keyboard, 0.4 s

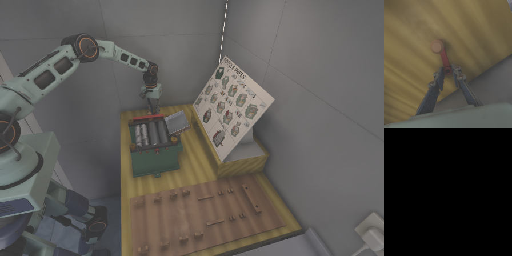R -192 677 998, 1 100 9, -98 0 18, 23. Base. Camera 700, 3 62 79, 100 -4 0

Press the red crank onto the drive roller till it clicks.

> d4 r39 s17 i1 x12
